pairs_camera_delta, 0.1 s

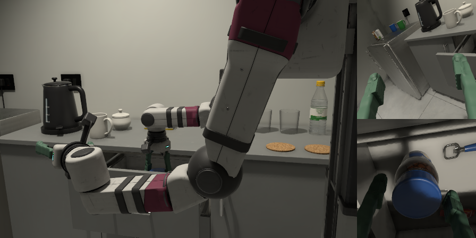R -70 189 1122, 2 98 21, -79 -11 60, 84. L -269 70 773, -49 -9 87, 87 5 49, 100. Camera 1157, -2 -98 -21

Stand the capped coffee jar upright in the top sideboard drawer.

R: position x=-1 y=-16 z=-3 rotation rx=+0.1 ry=+0.0 rz=+0.1
